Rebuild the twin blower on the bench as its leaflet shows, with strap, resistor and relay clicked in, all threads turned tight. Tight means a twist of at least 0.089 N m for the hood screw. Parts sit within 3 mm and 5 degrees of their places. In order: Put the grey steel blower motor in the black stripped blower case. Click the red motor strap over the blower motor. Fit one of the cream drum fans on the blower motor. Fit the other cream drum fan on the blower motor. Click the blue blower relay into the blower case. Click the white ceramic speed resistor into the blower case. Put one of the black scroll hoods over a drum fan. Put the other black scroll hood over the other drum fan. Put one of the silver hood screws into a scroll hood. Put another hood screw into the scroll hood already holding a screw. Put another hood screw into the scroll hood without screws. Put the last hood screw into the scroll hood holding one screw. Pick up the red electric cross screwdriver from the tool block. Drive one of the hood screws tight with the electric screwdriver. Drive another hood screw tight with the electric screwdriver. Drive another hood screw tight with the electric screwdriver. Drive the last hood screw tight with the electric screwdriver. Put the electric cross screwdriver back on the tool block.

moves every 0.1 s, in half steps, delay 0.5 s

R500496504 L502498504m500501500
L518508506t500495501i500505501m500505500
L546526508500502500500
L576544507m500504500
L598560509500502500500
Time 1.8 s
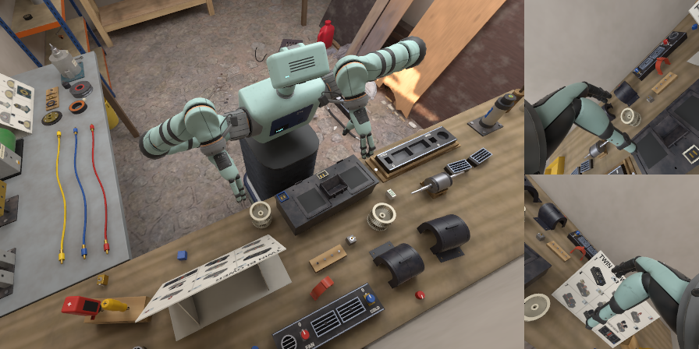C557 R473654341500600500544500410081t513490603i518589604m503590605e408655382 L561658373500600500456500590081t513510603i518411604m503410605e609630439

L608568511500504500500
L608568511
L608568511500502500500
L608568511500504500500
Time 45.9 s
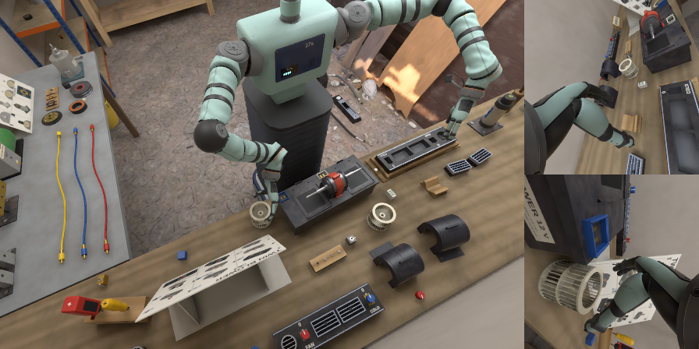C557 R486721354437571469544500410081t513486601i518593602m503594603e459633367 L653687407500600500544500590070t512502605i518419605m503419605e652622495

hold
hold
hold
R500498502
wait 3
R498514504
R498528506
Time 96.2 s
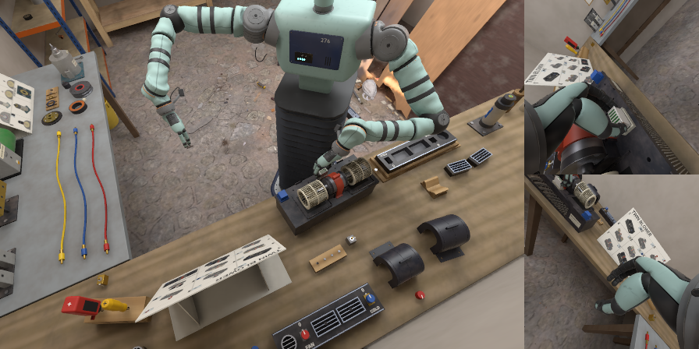C557 R417687413500600500548500412040t513513604i517565606m503565606e415620500 L546716388501600500589499546028t512482604i517442605m503441605e639678409

L504504502
L504498502
L504494500
L504490502
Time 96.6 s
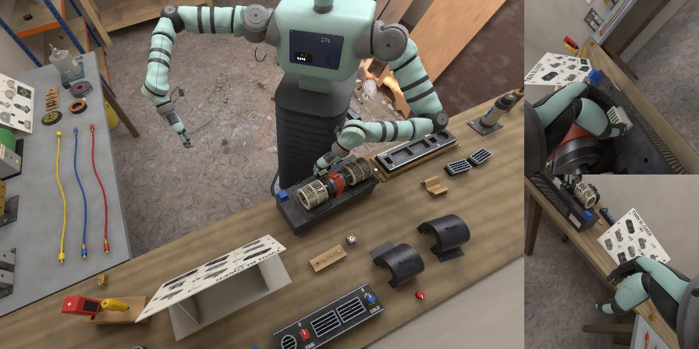C557 R417687413500600500548500412040t513513604i517565606m503565606e415620500 L546717388501600500589500546028t512482604i517442605m503441605e639679410

L502490502
hold
hold
hold
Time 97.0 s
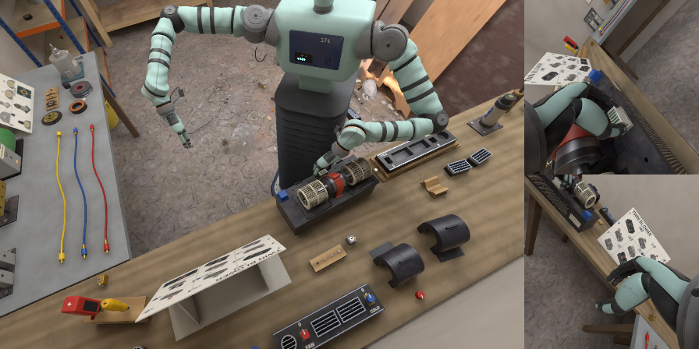C557 R417687413500600500548500412040t513513604i517565606m503565606e415620500 L546717388501600500589499546029t512482604i517441605m503441605e639678410

hold
Lt501490498i500507499m500504499
Lt500499500i500500501m500501500
Lt500501500i500499500m500499500
Lt500501500i500499500m500498500
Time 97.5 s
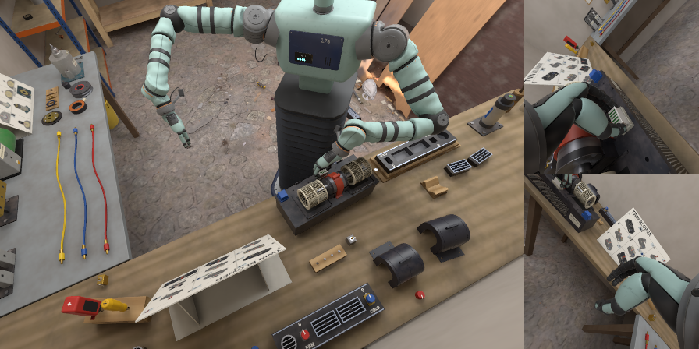C557 R417687413500600500548500412040t513513604i517565606m503565606e415620500 L546716388501600500589499546029t512482604i517441606m503441606e639678409

Lt500502499i500498499m500498499
Lt500502500i500497500m500497500
Lt500507500i500492500m500493500
Lt501505501i500494500m500494500
Lt501503500
hold
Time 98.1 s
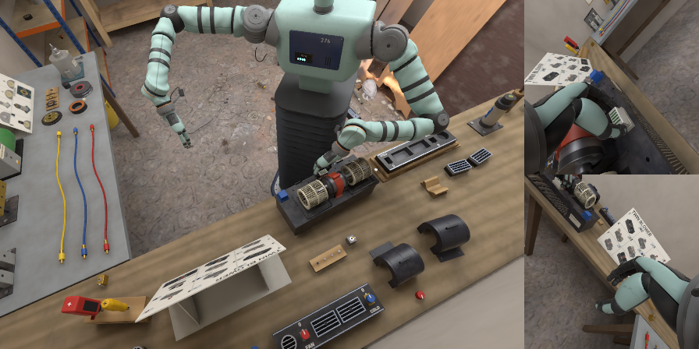C557 R417687413500600500548500412040t513513604i517565606m503565606e415620500 L546716388501600500589499546033t512484605i517439606m503439606e639678409

hold
hold
L502468502500498500500t500493500i500505500m500506500
L502436502500494498500t500488500i500511500m500512500
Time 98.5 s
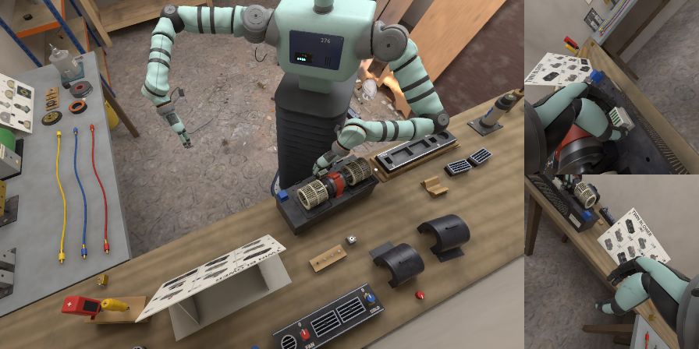C557 R417687413500600500548500412040t513513604i517565606m503565606e415620500 L546716388501600500589499546044t512489605i517433606m503433606e639678409

L506410498498482496500t500495500i500502500m500502500
L512398494496472494500t501487498i500508498m500504499
L536416482496468492500t500498500i500505499m500504499
L564448466498466490500t500497500e530448490
L588474451498466490500t500498500m500502500e550454514
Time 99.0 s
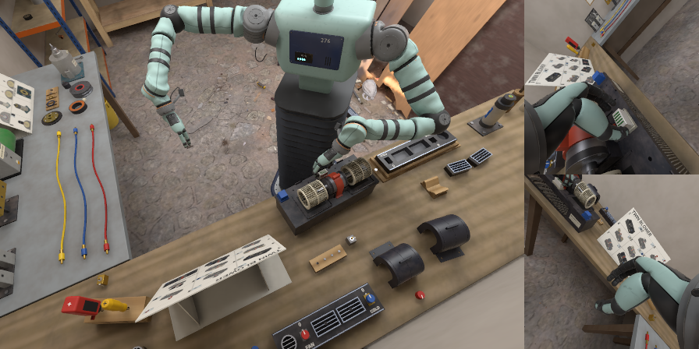C557 R417687413500600500548500412040t513513604i517565606m503565606e415620500 L546709388502600500588499548035t512485605i517437606m503437606e639675406

L604490445496466490500t501486496i500508498m500504499e566456532
L610498441496466490500t500498500i500501500m500501500
L608498441496466492500t501491497i500507498m500504499
L606498441496466490500t499508502i500496501m500499501
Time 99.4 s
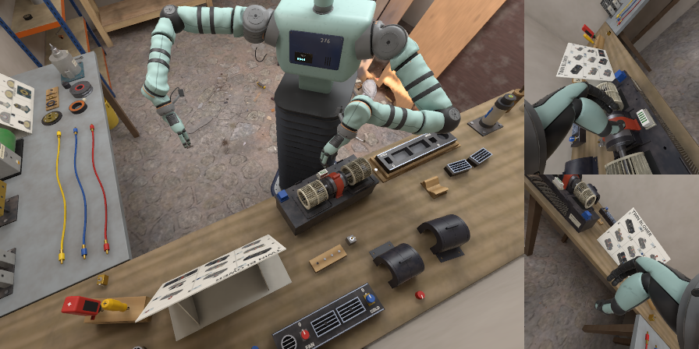C557 R417687413500600500548500412040t513513604i517565606m503565606e415620500 L553693383507600498574496567022t513478604i517444605m503442605e641664400

L606498439496466490500
L606498441494466490500t499508502
L608498441494466490500e528468528
L608500441496466490500e520476522
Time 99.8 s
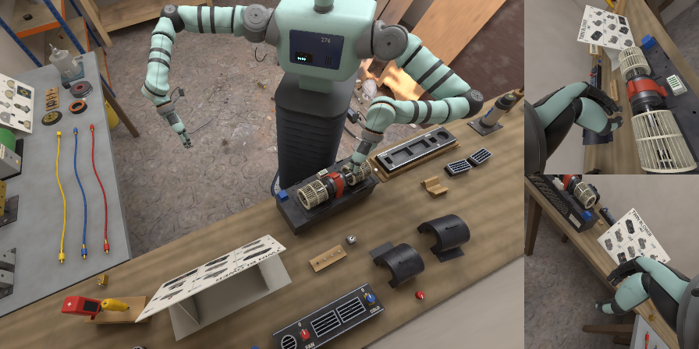C557 R418687413500600500548500412040t513513604i517565606m503565606e415620500 L576692370514599499554494584012t513471603i517448604m503445604e655653408

L608502441496466490500e512482514
L604512443494466490500
L600528445494466490500
L594544447496466490500
